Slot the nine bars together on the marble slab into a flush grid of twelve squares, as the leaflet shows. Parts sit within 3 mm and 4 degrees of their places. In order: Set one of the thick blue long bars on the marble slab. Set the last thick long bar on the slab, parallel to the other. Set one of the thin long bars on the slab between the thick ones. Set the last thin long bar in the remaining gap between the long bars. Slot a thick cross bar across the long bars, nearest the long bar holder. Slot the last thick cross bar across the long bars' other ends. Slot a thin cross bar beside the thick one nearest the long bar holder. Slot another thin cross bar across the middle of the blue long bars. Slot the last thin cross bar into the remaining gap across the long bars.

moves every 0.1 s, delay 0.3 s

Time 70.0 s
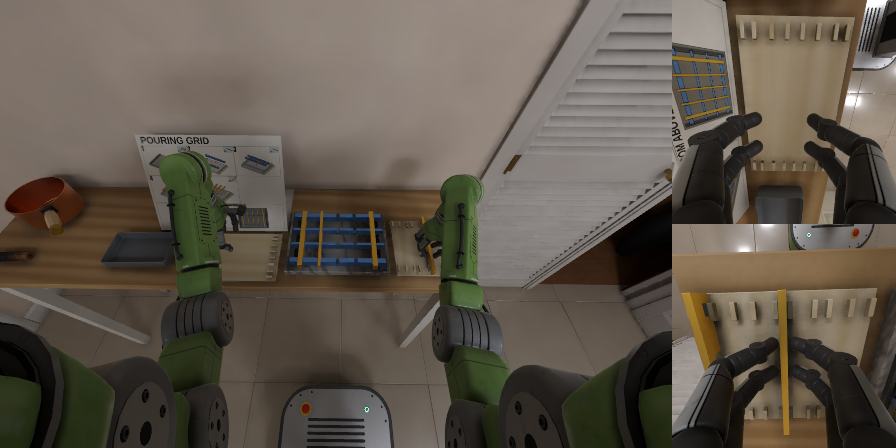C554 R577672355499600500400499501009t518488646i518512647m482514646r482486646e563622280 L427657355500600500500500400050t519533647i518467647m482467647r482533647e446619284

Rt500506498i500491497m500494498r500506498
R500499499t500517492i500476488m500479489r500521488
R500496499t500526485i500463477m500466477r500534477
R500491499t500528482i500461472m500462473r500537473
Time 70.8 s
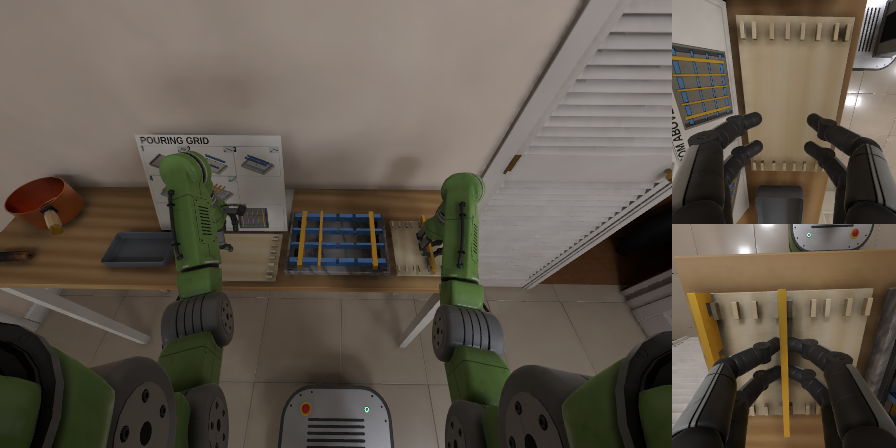C554 R577669355500600500400500501001t518492646i518509646m482509646r482492645e563622280 L427657355500600500500500400050t519533647i518467647m482467647r482533647e446619284

R458490501500500500500
R451496502
R449499502
R450499502
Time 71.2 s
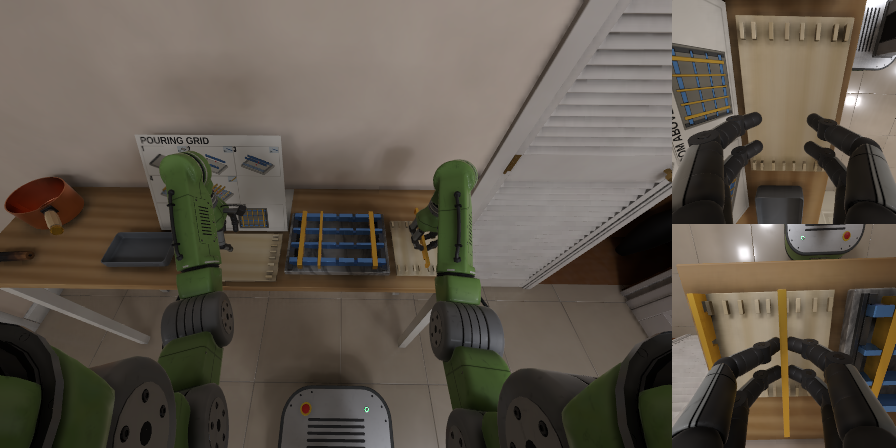C554 R567661355500600500400500501001t518492646i518509646m482509646r482492645e560617280 L427657355500600500500500400050t519533647i518467647m482467647r482533647e446619284

R450499502
R450499501e482498506
R450499501e482498507
R449498502e481496508
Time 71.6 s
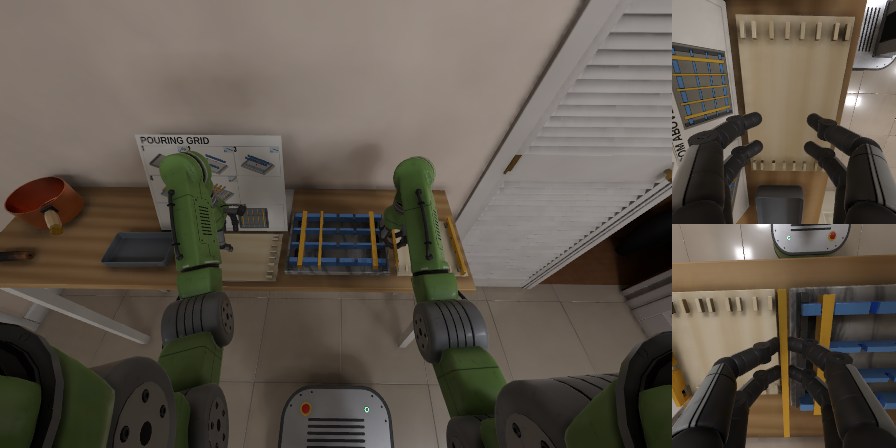C554 R545661356500600500400500501001t518492646i518509646m482509646r482492645e553615281 L427657355500600500500500400050t519533647i518467647m482467647r482533647e447619284

R450498502e480494510
R452499501e480494510
R461500501i500461472m500464475r500535476e483496508
R471501500501500501500
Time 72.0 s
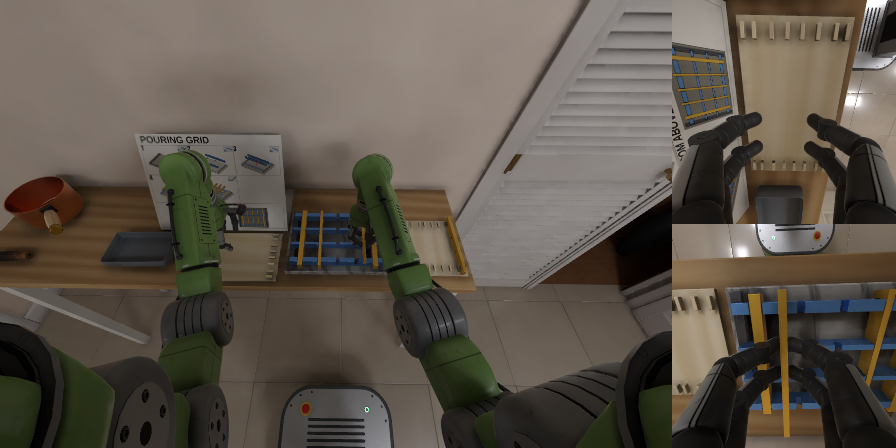C554 R523660357500600500400500501001t518492646i518509646m482509646r482492645e545613284 L427657355500600500500500400050t519533647i518467647m482467647r482533647e446619284

R485501500
R496500499
R500500499
hold
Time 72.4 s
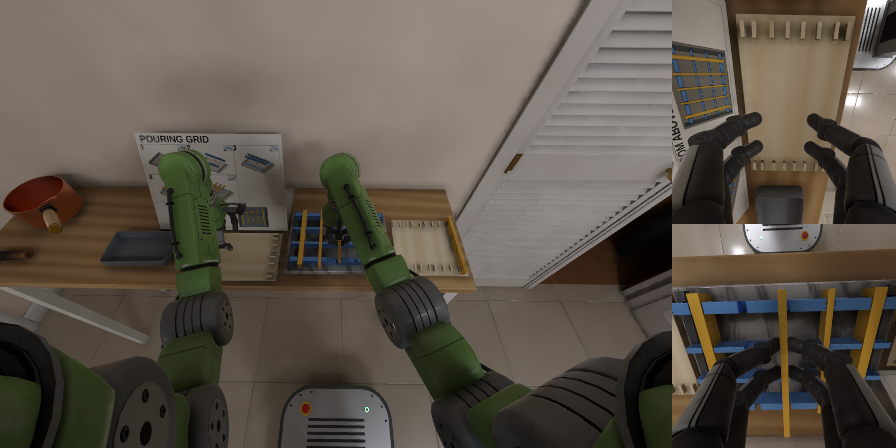C554 R508660358500600500400500501001t518492646i518509646m482509646r482492645e538611287 L427656355500600500500500400050t519533647i518467647m482467647r482533647e447618284

R501499499
hold
hold
R502501498499500501500
R503503497
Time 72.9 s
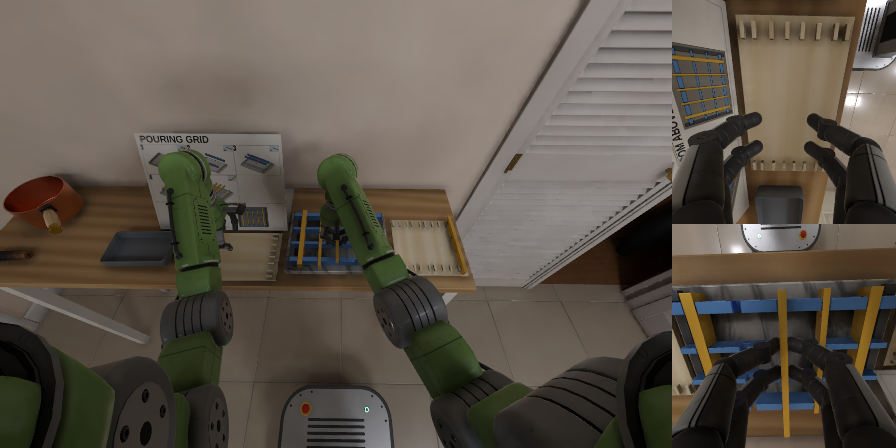C554 R507660358500600501400500501001t518492646i518509646m482509646r482492645e537611287 L427656355500600500500500400050t519533647i518467647m482467647r482533647e447618284

R502507498499500501500
R501510499
R501509499
R501507499
R501507498t500527484i500460471r500535477
